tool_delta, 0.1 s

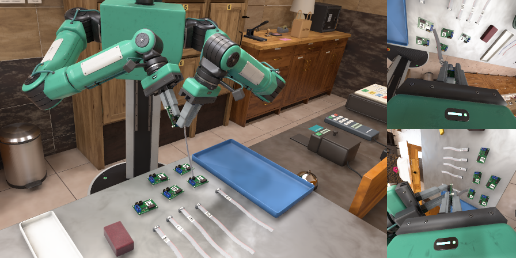R -20 364 780, 42 73 -54, -70 64 32, 6. L 11 378 756, -36 93 -3, -58 -25 -77, 19. Camera 608, 4 46 88, 100 -9 0

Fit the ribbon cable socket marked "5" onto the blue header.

R500500500500500500494 L502500498500500500482
